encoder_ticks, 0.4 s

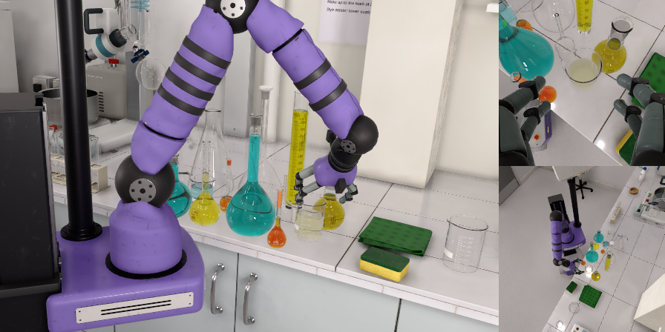R joints 14 19 -5 120 50 62 -43, 466 38 146, 9 66 -74, 99 -14 0, 86, tips 18 -52 147, 18 51 147, -18 51 147, -18 -51 147. Torso joints 572. Camera -88 -984 601, 33 89 -33, 94 -33 5
2212,2269,1992,3409,2614,2757,1553,86,18,-52,147,18,51,147,-18,51,147,-18,-51,147,572

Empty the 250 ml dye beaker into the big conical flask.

2184,2323,2026,3433,2677,2675,1512,87,18,-52,147,18,51,147,-18,51,147,-18,-51,147,572
